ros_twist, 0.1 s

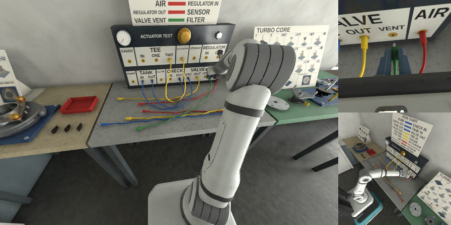R 691 -236 923, 69 -1 -72, 0 -100 1, 12. Base. Camera 6 138 1278, 72 -10 -69, -14 -99 0

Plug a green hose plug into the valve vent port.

twist: {linear: {x: 0.011, y: 0.004, z: -0.010}, angular: {x: 0.00, y: 0.00, z: 0.00}}
gripper: {position: 0.000}
cmd_vel: {linear: {x: 0.000, y: 0.000}, angular: {z: 0.00}}
